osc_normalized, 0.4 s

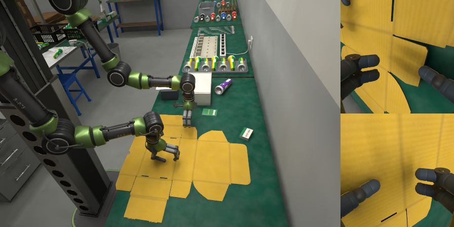R 477 -44 19, 49 -1 -87, 87 -1 49, 47, tips 0 -32 129, 12 32 131, -12 32 131. L 535 162 40, -1 -63 -77, 1 77 -63, 52, tips 0 38 130, 12 -31 131, -12 -31 131. Base. Camera 665 -632 796, -20 75 -63, 98 18 -11

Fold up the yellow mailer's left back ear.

[0.000, 0.000, 0.000, 0.000, 0.000, 0.000, 0.07, 0.000, -0.008, 0.001, 0.000, 0.000, 0.000, 0.000, 0.000, 0.000, -0.002, -0.155, 0.197, 0.000, 0.000, 0.000, 0.33, 0.000, -0.021, -0.004, 0.000, 0.000, 0.000, 0.000, 0.000, 0.000, 0.000, 0.000, 0.000]
